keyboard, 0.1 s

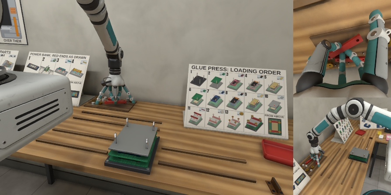R -159 320 875, 0 100 0, -19 0 98, 15, tips 0 -17 146, 95 -31 143, 8 12 146, -8 12 146, -95 -31 143. Base. Camera 361, 1 32 95, 100 -4 0

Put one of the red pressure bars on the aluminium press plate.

> d1 r13 s2 x15
